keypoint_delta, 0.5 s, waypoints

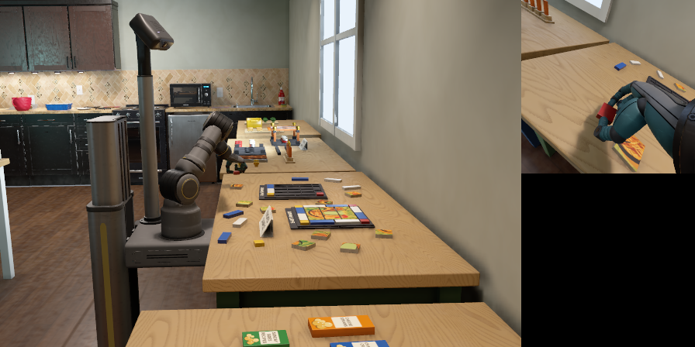R -109 429 2226, -6 93 37, 99 0 16, 12, tips 14 22 90, 15 57 91, 5 38 53. Base. Camera 476, 0 19 98, 100 1 0

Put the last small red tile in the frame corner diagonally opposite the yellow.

R683499452520500506496500498t501503499i501496499m500500500
